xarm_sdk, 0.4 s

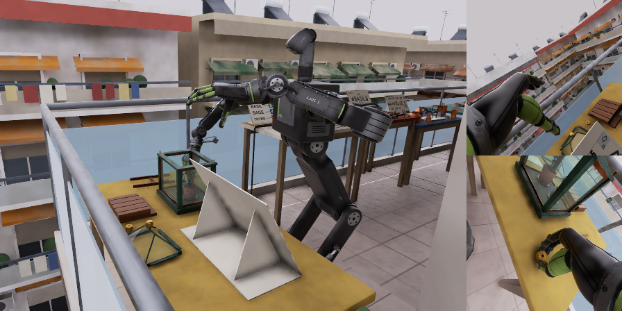R 455 -279 17, 0 0 -100, 59 81 0, 17, tips 15 33 124, 24 65 125, 6 64 125, -10 40 60, -21 40 54. L 534 331 442, 54 -31 -78, -78 16 -60, 96, tips 15 12 123, 21 -106 124, 4 -106 125, -13 -107 122, -28 -104 102. Base. Camera 765 1294 609, -30 -91 -29, -95 31 3
right.set_servo_cartesian([454.7, -279.1, 17.4, 180.0, -0.3, 143.9])
right.set_gripper_position(150)
right.move_thumb(15.0, 32.7, 123.9)
right.move_index(24.4, 65.2, 124.9)
right.move_middle(6.1, 64.1, 124.6)
right.move_ring(-9.6, 40.0, 60.3)
right.move_little(-20.9, 39.6, 54.4)
left.set_servo_cartesian([534.4, 330.9, 441.7, -142.6, -9.0, -108.2])
left.set_gripper_position(850)
left.move_thumb(15.0, 12.0, 123.1)
left.move_index(21.1, -105.7, 124.2)
left.move_middle(4.0, -106.2, 125.3)
left.move_ring(-12.5, -106.9, 121.5)
left.move_little(-28.1, -104.4, 102.2)
base.move(0.0, 0.0, 0.0)

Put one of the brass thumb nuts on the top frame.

right.set_servo_cartesian([455.3, -278.9, 41.7, 180.0, -0.4, 144.4])
right.set_gripper_position(21)
right.move_thumb(17.0, 48.5, 118.4)
right.move_index(22.9, 56.9, 122.5)
right.move_middle(6.1, 56.8, 122.0)
right.move_ring(-9.6, 40.5, 57.6)
right.move_little(-20.9, 40.3, 52.6)
left.set_servo_cartesian([534.4, 330.8, 441.7, -142.6, -9.0, -108.2])
base.move(0.0, 0.1, 0.0)
